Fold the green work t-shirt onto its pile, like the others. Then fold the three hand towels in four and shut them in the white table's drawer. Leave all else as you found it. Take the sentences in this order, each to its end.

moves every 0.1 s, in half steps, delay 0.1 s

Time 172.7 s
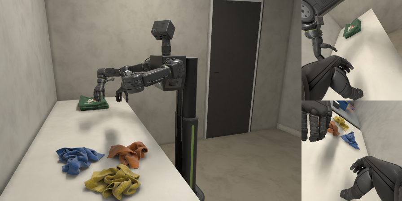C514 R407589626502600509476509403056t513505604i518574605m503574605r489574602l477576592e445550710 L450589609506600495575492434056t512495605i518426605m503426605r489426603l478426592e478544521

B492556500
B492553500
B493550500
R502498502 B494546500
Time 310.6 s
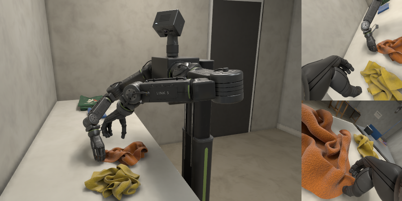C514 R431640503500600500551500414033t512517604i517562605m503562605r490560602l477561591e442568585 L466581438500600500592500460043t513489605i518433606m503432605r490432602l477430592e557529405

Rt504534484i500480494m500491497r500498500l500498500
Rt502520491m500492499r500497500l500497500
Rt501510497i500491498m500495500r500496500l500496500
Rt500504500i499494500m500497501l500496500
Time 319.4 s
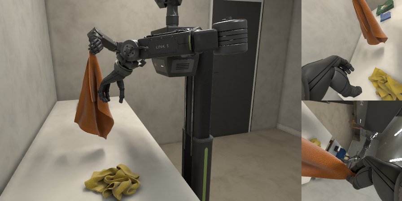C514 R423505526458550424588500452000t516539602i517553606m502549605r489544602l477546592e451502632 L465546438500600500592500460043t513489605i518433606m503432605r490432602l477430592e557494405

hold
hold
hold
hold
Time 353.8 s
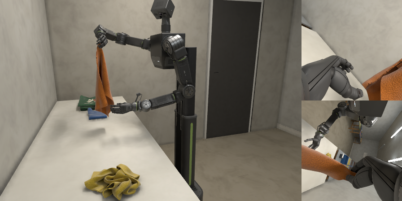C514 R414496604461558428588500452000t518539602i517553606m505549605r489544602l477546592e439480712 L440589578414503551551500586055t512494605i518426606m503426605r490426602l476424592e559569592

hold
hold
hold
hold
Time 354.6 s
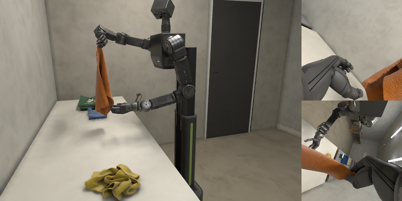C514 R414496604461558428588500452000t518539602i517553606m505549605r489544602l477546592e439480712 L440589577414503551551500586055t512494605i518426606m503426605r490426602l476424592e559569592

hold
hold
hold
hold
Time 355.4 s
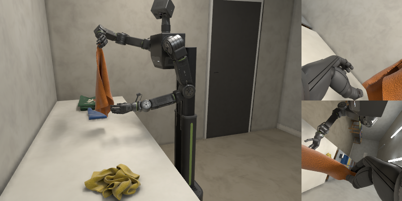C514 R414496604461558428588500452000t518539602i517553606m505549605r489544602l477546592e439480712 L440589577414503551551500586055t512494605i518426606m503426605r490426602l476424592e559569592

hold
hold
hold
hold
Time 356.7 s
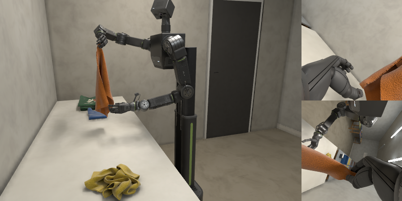C514 R414496604461558428588500452000t518539602i517553606m505549605r489544602l477546592e439480712 L436589580414503551551500586055t512494605i518426606m503426605r490426602l476424592e556570592

L471500520i500501500
L471500520r500501500e472504503
L471498520
L471498518
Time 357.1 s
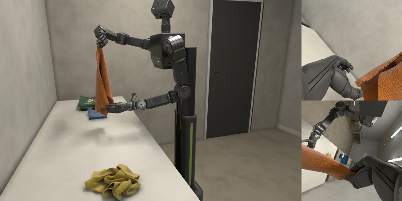C514 R414496604461558428588500452000t518539602i517553606m505549605r489544602l477546592e439480712 L432589582414503551551500586055t512494605i518427606m503426605r490426602l476424592e551570594

L473500517
L473500517i500499500
L477500517t501495500i500502500m500501500
L480498512t501500500i500501500e478502500
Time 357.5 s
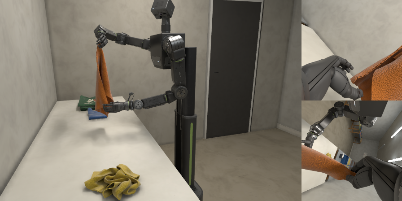C514 R414496604461558428588500452000t518539602i517553606m505549605r489544602l477546592e439480712 L427589586414503551551500586055t512494605i518427606m503426605r490427602l476424592e546571596

L485498509t500495500i500502500m500502500e483502495
L489500506t500502500i500499500m500500501
Lm500499500
Lm500499500
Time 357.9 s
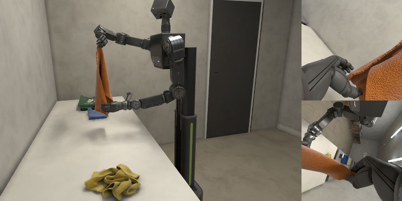C514 R414496604461558428588500452000t518539602i517553606m505549605r489544602l477546592e439480712 L423589588414503551551500586051t513492605i518428606m503428605r490427602l476424592e544571596

hold
L502498500
hold
hold
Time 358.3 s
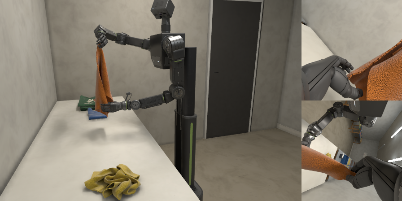C514 R414496604461558428588500452000t518539602i517553606m505549605r489544602l477546592e439480712 L422590588414503551551500586054t513494605i518427606m503427605r490427602l476424592e543571596

hold
hold
hold
hold
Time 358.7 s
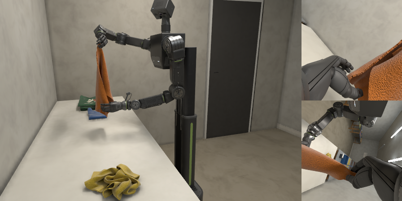C514 R414496604461558428588500452000t518539602i517553606m505549605r489544602l477546592e439480712 L422589588414503551551500586054t513494605i518427606m503427605r490427602l476424592e543571596

hold
Li500499500m500501500r500501500
Lr500503500l500503500
Lt500488500i500505500m500503500
Lt500498500i500502500
Lt500493500i500503500m500503500
Lt500504500m500501500
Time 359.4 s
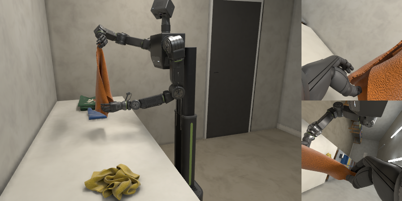C514 R414496604461558428588500452000t518539602i517553606m505549605r489544602l477546592e439480712 L422589588414503551551500586046t513488605i518429606m503429605r490429602l477428592e543571596

Lt500501500i500499500r500501500l500501500
Lt500501500i500500499r500503500l500503500
Lt500491499i500504500m500503500
Lt500499500i500502500m500502500
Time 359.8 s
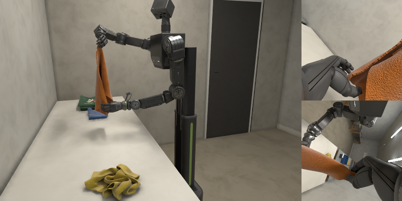C514 R414496604461558428588500452000t518539602i517553606m505549605r489544602l477546592e439480712 L422589588414503551551500586047t513489605i518429605m503430605r490431602l477430592e543571596

Lt500493499i500505500m500503500r500503500l500503500
Lt501485497i500510499m500506499
Lt500499500i500501500m500501500r500503500l500503500
Lt501490498i500506499m500504499r500506500l500506500
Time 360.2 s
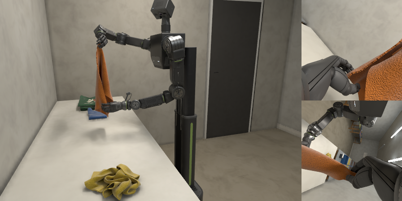C514 R414496604461558428588500452000t518539602i517553606m505549605r489544602l477546592e439480712 L422589588414503551551500586034t513481604i518435605m503434605r490434602l477432592e543571596

Lt499505501i500499500m500500501r500500501l500501500
Lt500502501i500504500m500505500r500504500l500504500
Lr500503500
Lt501492499i500504500m500502500
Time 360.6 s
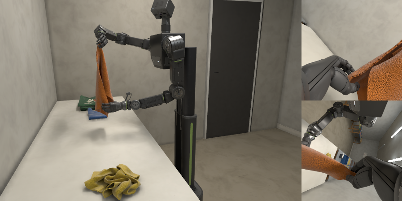C514 R414496604461558428588500452000t518539602i517553606m505549605r489544602l477546592e439480712 L422589588414503551551500586029t513479604i518438605m503437605r490437602l476436592e543571596

Lt500499500i500502500m500502500r500502500l500502500
Lt500497499r500506500l500505500
Lt501487496i500508498m500506499l500506500
Lt499500500i500501500m500501500r500503500l501503500
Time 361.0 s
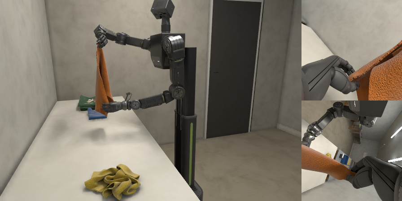C514 R414496604461558428588500452000t518539602i517553606m505549605r489544602l477546592e439480712 L422589588414503551551500586023t513476604i518442605m503441605r490443602l476441592e543571596

Lt501490497i500506499m500503499r500502500l501502500
Lt502479491i499512497m500507498r500502500l500502500
L502498500t505467481i499519492m500511496
Lt504474485r500503500l500503500
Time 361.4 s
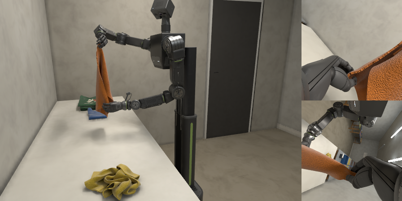C514 R414496604461558428588500452000t518539602i517553606m505549605r489544602l477546592e439480712 L422589588414503551551500586002t514463600i517449604m503447604r490446602l477444592e543571596

Lt503480489i500514495m500505499r500504500l500504500
Lt504477486i500518494m501505499
Lr500503500l500503500
Lt503475484i498521492m501507498r500503500l500503500
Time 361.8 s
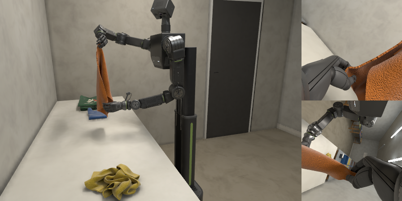C514 R414496604461558428588500452000t518539602i517553606m505549605r489544602l477546592e439480712 L422589588414503551551500586000t515461600i519448605m504451603r490450602l477448592e543571596

Lt503474483i497521491r500503500l500503500
Lm500508497
Lt503473482i496522490m500509497r500502500l500502500
Lr500502500
hold
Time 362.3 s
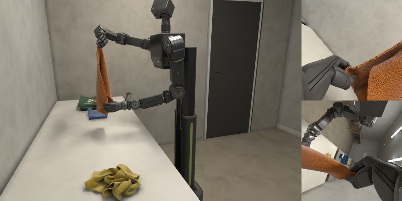C514 R414496604461558428588500452000t518539602i517553606m505549605r489544602l477546592e439480712 L422589588414503551551500586000t514460601i519448605m504452604r490453602l477452592e543571596

Lt504472481i497523489l500501500
Lm500509495r500501500l500501500
hold
hold
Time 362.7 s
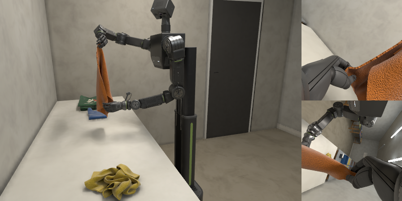C514 R414496604461558428588500452000t518539602i517553606m505549605r489544602l477546592e439480712 L422589588414503551551500586000t514460601i519448605m503452604r490455602l476453592e543571596

Li498524489m501509496
hold
Ll500501500
hold
Lr500501500
Lm501510496
hold
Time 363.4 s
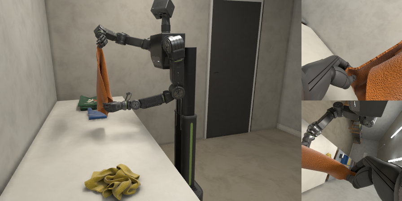C514 R414496604461558428588500452000t518539602i517553606m505549605r489544602l477546592e439480712 L422589588414503551551500586000t513460601i518448606m503452604r490456602l476454592e543571596

hold
Lt505472481i498525489
hold
Lt505471480
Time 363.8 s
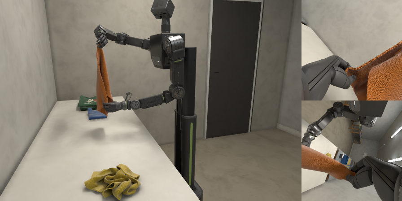C514 R414496604461558428588500452000t518539602i517553606m505549605r489544602l477546592e439480712 L422589588414503551551500586000t514460601i518449606m503452604r490456602l476454592e543571596

Lm501510495r500501500l501501500
Lt504470479i497525488
hold
hold
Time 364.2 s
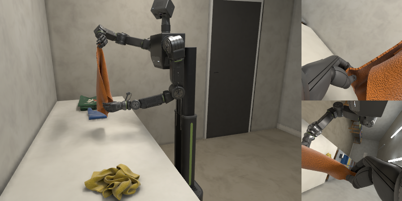C514 R414496604461558428588500452000t518539602i517553606m505549605r489544602l477546592e439480712 L422589588414503551551500586000t514460601i519449606m504452605r490457602l477455592e543571596

hold
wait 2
R503502504502502500500 L504498497498504498500
R503506507 L503496493497510496500
R503510514504502497500 L502494489495516495500
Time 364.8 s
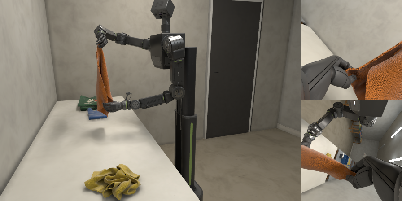C514 R414496604461558428588500452000t518539602i517553606m505549605r489544602l477546592e439480712 L422589588414504551552500586000t514460601i519449606m504452605r490457602l477455592e543571596

R501516518506502497500 L503492485493522495500
R501522526507504497500 L502488479491528494500
R500526533509506496500 L502486477490534492500
R499530537511506494500 L503482475490538490500
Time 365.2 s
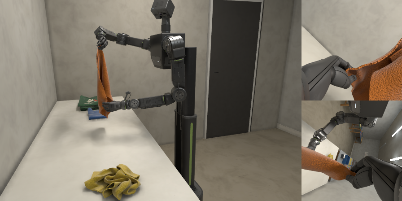C514 R414499608461561431587500450000t518539602i517553606m505549605r489544602l477546592e439480714 L422588586422509562562502578000t514460601i519449606m504452605r490457602l477455592e544572581

R499532539511506494500 L503478475489540488500m500511495
R500534541511506494500 L503476475488540488500
R500536543511506494500 L503472475488542488500
R500536545511506494500e513506524 L503470475488542488500
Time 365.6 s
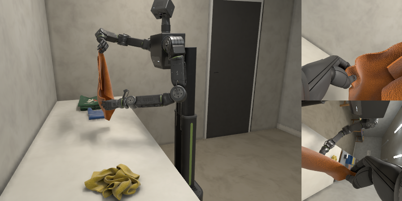C514 R413504614460565435585500448000t518539602i517553606m505549605r489544602l477546592e441482719 L423585584436517575576502565000t514460602i519449606m504453605r490457602l477455592e541567553

R501538547513506493500e515502526 L503470475486542489500
R499538549513506491500 L501466473482538493500
R498540553514508489500 L501462473479538496500e444404409
R497542558516508489500 L499454474475536499500e449404424
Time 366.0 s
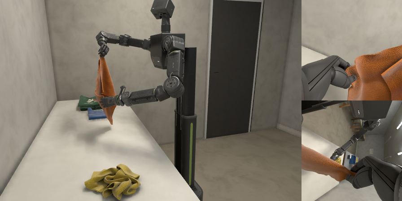C514 R413511621461571441583500445000t518539602i517553606m505549605r489544602l477546592e444483723 L423581580456526586589501545000t514461602i519449606m504453605r490457602l477455592e531552529

R496544564518510488500 L499450474475538499500
R496544564518510486500 L497444474474536501500
R496546564518510486500 L495440474474536501500
R497546558518510486500 L494434479474536501500
